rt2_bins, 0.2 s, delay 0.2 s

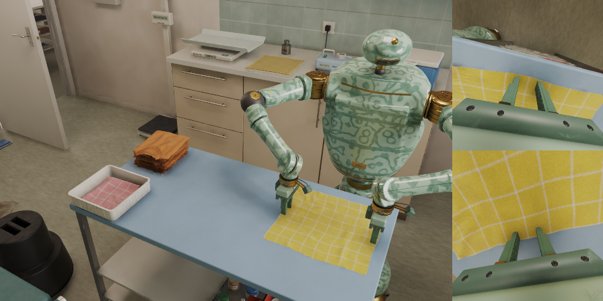R 479 -188 13, 0 1 -100, 100 -5 0, 35. L 476 141 14, -1 -1 -100, 100 1 -1, 34. Base. Camera 1611 196 1001, -74 -42 -52, -49 87 -2

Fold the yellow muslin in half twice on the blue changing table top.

0 128 128 128 128 128 127 174 128 128 128 128 128 128 177 128 128 128
